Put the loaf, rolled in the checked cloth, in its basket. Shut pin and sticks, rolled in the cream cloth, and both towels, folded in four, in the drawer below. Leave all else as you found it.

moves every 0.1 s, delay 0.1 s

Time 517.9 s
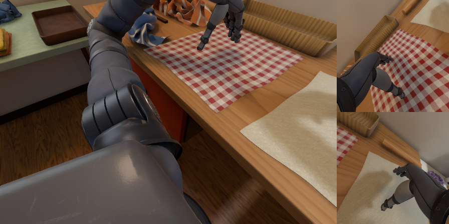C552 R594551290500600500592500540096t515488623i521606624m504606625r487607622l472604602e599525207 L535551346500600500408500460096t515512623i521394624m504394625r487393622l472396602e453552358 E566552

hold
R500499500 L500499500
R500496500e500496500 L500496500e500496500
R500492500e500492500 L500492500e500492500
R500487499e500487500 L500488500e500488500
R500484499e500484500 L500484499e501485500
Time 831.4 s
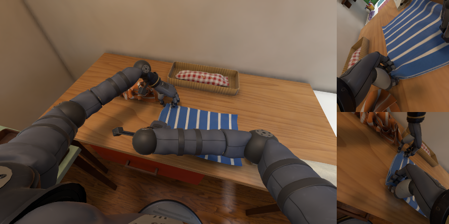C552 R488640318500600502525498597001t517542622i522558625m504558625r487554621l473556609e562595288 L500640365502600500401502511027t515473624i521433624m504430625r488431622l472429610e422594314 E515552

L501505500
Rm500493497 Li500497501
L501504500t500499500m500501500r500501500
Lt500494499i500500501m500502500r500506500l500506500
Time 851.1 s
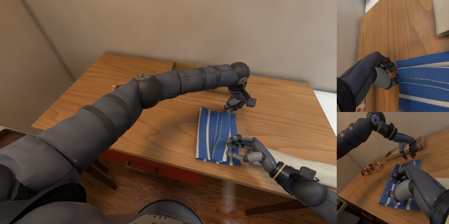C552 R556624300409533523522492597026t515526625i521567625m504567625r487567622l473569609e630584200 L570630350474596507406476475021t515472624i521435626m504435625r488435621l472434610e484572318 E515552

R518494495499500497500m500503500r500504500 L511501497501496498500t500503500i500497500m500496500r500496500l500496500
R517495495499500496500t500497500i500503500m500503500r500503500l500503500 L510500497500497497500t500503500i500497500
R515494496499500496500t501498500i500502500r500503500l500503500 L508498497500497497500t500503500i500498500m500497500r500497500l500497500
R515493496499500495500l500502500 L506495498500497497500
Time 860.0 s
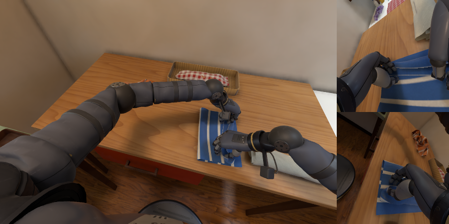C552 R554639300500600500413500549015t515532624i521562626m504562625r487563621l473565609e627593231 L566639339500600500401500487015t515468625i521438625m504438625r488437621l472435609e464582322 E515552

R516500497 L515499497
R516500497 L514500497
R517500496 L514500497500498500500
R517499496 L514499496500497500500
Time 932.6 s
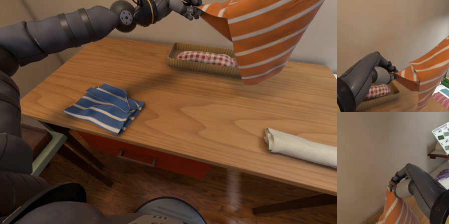C552 R582478345469546584589482542000t513543622i519555626m504558626r487550622l473552609e619513251 L522540372594534491476546414000t515459625i522448626m503450626r487453622l472451609e403545316 E515552

R507511499500492497500 L490490499506499511500
R507512499500492498500e511511490 L489492500505499510500
R506513501499492498500 L489492501505499510500
R505514501499492498500 L490493500505498511500
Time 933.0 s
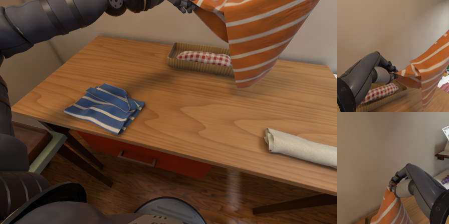C552 R585483345461547579583479552000t513543622i519555626m504558626r487550622l473552609e624518248 L518537372587549496469548418000t515459625i522448626m503450626r487453622l472451609e401539313 E515552

R505514501500492498500 L491492500505498511500
R507514501500492498500 L491493500505498511500
R506516501500492497500 L491493500505498511500
R505516502500492497500 L491493500504498511500
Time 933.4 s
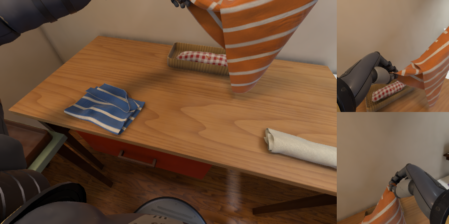C552 R587489345454549574575477562000t513543622i519555626m504558626r487550622l473552609e628524245 L513534373579562502464549421000t515459625i522448626m503450626r487453622l472451609e400534311 E515552

R505516502499492498500 L492494500504498511500
R505517502499493498500 L493494500504497511500
R505518502500493498500 L493494500504497512500
R504518503500492498500 L493494500504497511500
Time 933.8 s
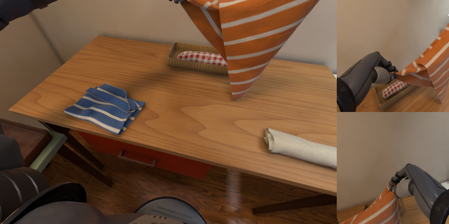C553 R589496346448551568567475570000t513543622i519555626m504558626r487550622l473552609e631530242 L509532373567573509459548422000t515459625i522448626m503450626r487453622l472451609e400529310 E515552

R504518503500492498500 L493494500503496511500
R504519503500492498500 L493495500503496511500
R504520503499492498500 L494495500503496511500
R504520503499492498500e503508495 L494495500503496511500
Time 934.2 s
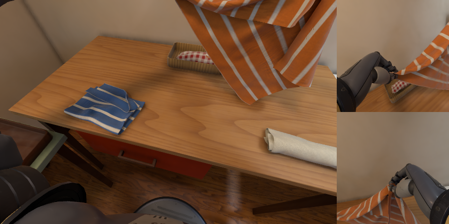C553 R590504347442553562557473577000t513543622i519555626m504558626r487550622l473552609e633535240 L506530373554583516455544422000t515459625i522448626m503450626r487453622l472451609e401524308 E515552

R503520504500493498500 L495494500503496511500e506484496
R502520503500493498500 L495495500503496511500
R501521504500492498500 L495495499503495511500
R502522504499492498500 L495496500503495511500
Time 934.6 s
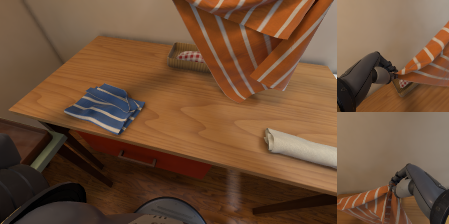C552 R591513348437555555548472583000t513543622i519555626m504558626r487550622l473552609e634539238 L503528374539589523453540421000t515459625i522448626m503450626r487453622l472451609e404518307 E515552

R502522505499492497500 L497496500502495511500
R501521504500493497500 L497495500502495510500
R500517503500494498500 L498496499502496508500
R500512502500495499500 L498497500501497506500
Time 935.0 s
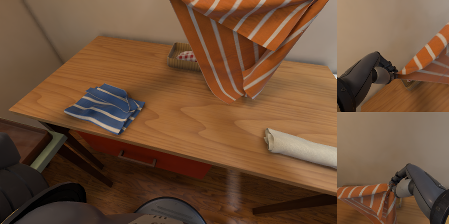C553 R592522350433558547537471588000t513543622i519555625m504558626r487550622l473552609e635543239 L500527374523593528453536419000t515459625i522448626m503450626r487453622l472451609e408513306 E515552

R500507502 L498499500500498504500
Rl500499500
hold
hold
